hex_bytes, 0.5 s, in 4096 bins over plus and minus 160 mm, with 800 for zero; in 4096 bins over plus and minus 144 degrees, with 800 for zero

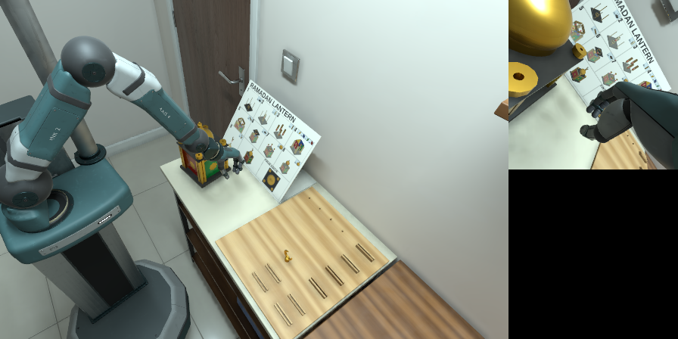R -59 826 748, 11 99 -13, 73 1 68, 25, tips 15 27 124, 23 67 125, 7 67 125. Base. Camera 943, 2 73 68, 100 -3 0

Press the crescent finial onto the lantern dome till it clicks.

7FA7FE8B7800800800BBA800800800800800800800800800800800800
